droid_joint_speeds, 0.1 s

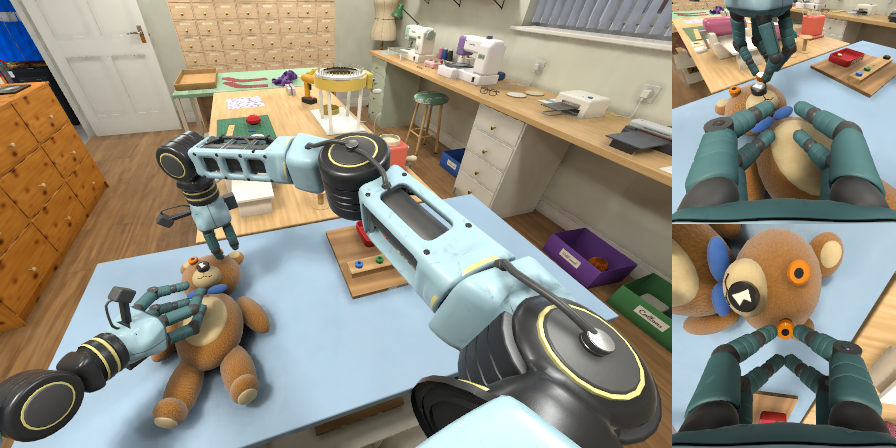R joints 98 22 -106 54 101 -87 44, 609 -198 115, -2 -5 -100, 97 -25 0, 15, tips 19 -14 131, 19 17 132, -19 7 130, -19 -7 130. L joints 99 27 -125 101 118 13 66, 523 -86 117, 39 -85 -34, -91 -42 0, 19, tips 19 18 131, 19 -18 131, -19 -18 131, -19 19 131. Torso joints 643. Base. Head -44 39. Camera 116 -60 553, 55 -54 -64, -70 -72 0

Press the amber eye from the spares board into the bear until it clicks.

[-0.01, -0.02, 0.00, -0.02, 0.00, 0.00, 0.00, 1.00, 0.000, 0.000, 0.000, 0.000, 0.000, 0.000, 0.000, 0.000, 0.000, 0.000, 0.000, 0.000, 0.00, 0.00, 0.00, 0.00, 0.00, 0.00, 0.00, 0.82, 0.000, 0.000, 0.000, 0.000, 0.000, 0.000, 0.000, 0.000, 0.000, 0.000, 0.000, 0.000, 0.000, 0.000, 0.000, 0.00, 0.00, 0.00]
